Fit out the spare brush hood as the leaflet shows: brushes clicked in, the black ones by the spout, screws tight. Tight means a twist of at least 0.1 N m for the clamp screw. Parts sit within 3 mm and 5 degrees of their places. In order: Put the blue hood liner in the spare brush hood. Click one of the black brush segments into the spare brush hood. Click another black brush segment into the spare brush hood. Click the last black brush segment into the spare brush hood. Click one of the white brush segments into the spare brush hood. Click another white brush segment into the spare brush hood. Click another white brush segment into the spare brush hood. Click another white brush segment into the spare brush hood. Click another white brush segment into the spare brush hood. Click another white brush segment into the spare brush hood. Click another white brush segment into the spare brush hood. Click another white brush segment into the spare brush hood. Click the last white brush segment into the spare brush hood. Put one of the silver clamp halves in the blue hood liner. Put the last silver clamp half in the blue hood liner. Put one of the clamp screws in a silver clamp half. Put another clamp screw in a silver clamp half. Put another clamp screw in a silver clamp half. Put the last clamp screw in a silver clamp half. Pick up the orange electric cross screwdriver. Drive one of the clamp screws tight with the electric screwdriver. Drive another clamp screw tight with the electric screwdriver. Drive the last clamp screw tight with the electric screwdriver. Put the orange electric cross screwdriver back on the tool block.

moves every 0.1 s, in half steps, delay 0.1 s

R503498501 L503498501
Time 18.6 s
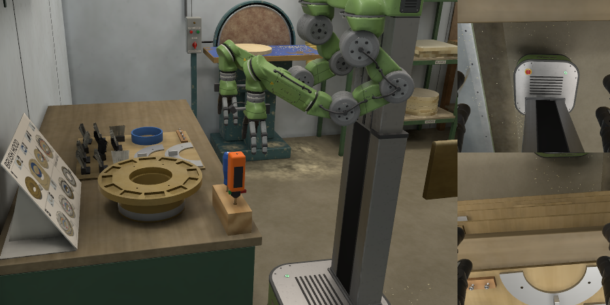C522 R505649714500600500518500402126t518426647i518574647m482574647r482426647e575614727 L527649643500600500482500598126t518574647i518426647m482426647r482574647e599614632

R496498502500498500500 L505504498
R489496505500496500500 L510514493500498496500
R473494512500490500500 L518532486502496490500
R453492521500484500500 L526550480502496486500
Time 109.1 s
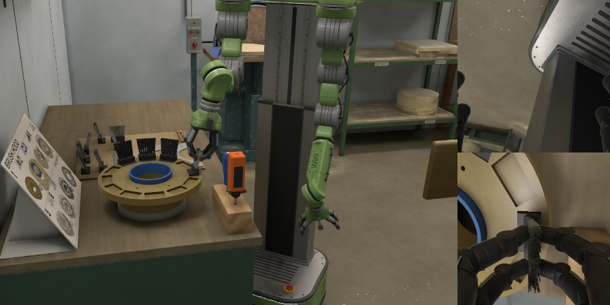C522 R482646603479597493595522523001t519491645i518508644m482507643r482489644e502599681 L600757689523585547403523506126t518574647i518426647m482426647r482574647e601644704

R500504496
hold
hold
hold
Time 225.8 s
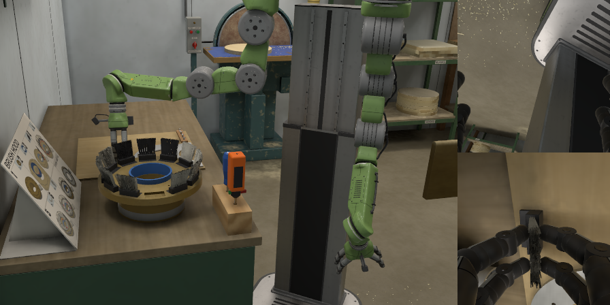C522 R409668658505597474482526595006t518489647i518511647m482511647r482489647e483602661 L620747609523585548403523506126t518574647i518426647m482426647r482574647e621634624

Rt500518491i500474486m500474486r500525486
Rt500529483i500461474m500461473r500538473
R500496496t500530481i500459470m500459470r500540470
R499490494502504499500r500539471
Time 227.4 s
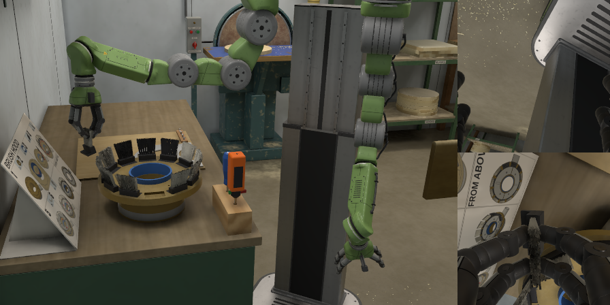C522 R395632613500599489582507557002t518492646i518509646m482509645r482492645e468587640 L620747609523585548403523506126t518574647i518426647m482426647r482574647e621634624

R550458397507578497500
R566468403505578498500
R576478411506580499500e538500459 Le504500505
R584486419506580499500e548492465 Le504502505
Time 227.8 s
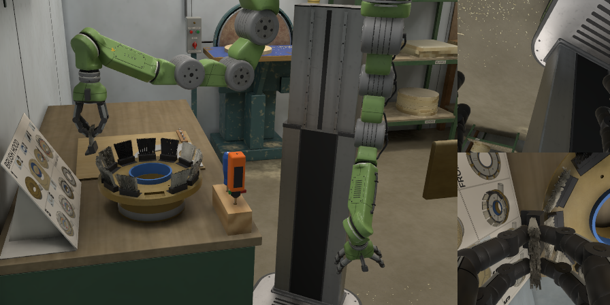C522 R406623592496600495600504503002t518492646i518509646m482509645r482492645e472586628 L620747609523585548403523506126t518574647i518426647m482426647r482574647e621634624

R591494424504578500500e553488472 Le504502505
R596498431505578502500e556486479 Le504502505
R600502434505578502500e557486481 Le504502505
R599504436504578505500e553488481 Le504502505
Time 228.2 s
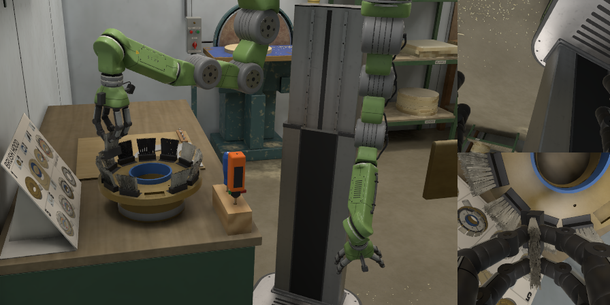C522 R425621577493600502585507447002t518492646i518509646m482509645r482492645e485584621 L620747609523585548403523506126t518574647i518426647m482426647r482574647e621635625

R598506441502576505500e549494482 Le504502505
R595510442502574505500e545502482
R583514450502564505500e534504483
R566516457502552505500e527504486
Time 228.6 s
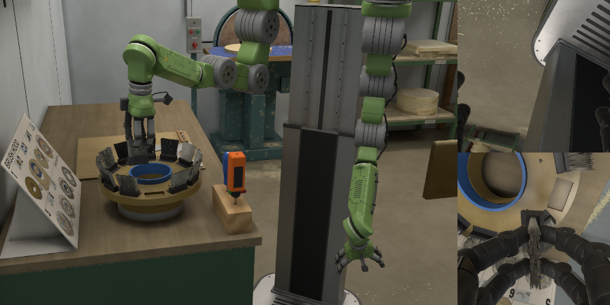C522 R445622565491599508544512411002t518492646i518509646m482509645r482492645e496583616 L620747609523585548403523506126t518574647i518426647m482426647r482574647e621635625

R548516470502538504500e518506492
R529514481501522502500e509508496
R513510490500510500500e503508501
Re500504504
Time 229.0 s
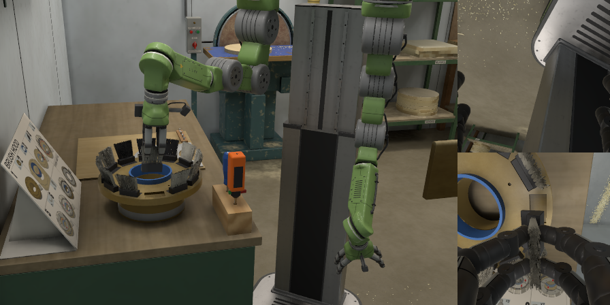C522 R454625560490599512521514403002t518492646i518509646m482509645r482492645e501584613 L620747609523585548403523506126t518574647i518426647m482426647r482574647e621635625

hold
R501502497500500500500
hold
R501516497
R501540497e502518510
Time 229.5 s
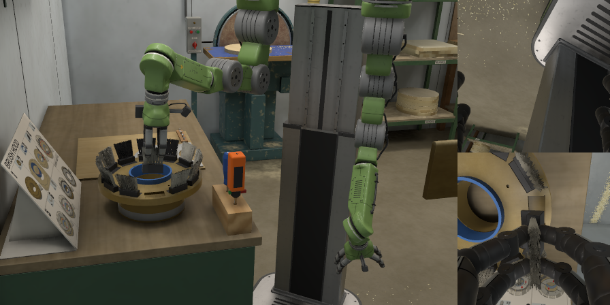C522 R454626560490599511521513403002t518492646i518509646m482509645r482492645e501585613 L620747609523585548403523506126t518574647i518426647m482426647r482574647e621635625

R501558497e503528512
R501562497 Le503498501
R501556497
R500540496
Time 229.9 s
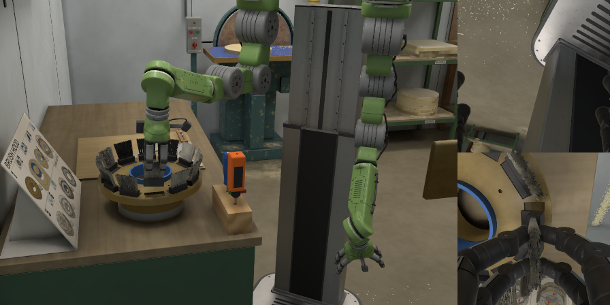C522 R454637560491599512520514403002t518492646i518509646m482509645r482492645e502590614 L620746609523585548403523506126t518574647i518426647m482426647r482574647e621635625

R503530497
R501522497
R503516501
R507510506
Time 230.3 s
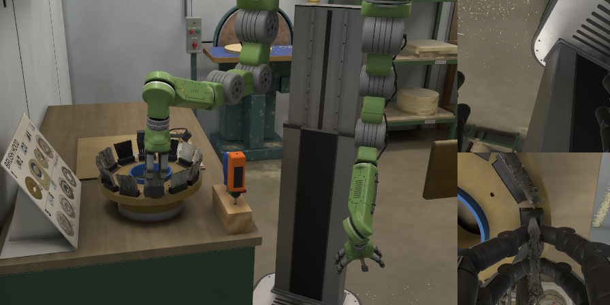C522 R455643560490599512521513403002t518492646i518509646m482509645r482492645e502595615 L620747609523585548403523506126t518574647i518426647m482426647r482574647e621635625

R505508502504500500500
R501510493514500496500
R497512484519500494500
R496514482522500495500
